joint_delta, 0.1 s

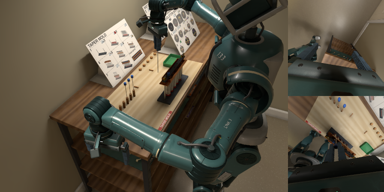R joints 110 41 -85 107 -70 102 30, 405 -149 1187, 1 0 -100, 64 -77 0, 12. L joints 105 72 -95 89 -85 100 -77, 451 449 1108, 0 0 -100, 100 -8 0, 110. Torso joints 461. Base. Camera 202 853 1742, 21 -73 -65, -97 -23 -5

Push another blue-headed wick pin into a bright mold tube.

R513577522590538519523488 L500500500500499500500500 B500500500
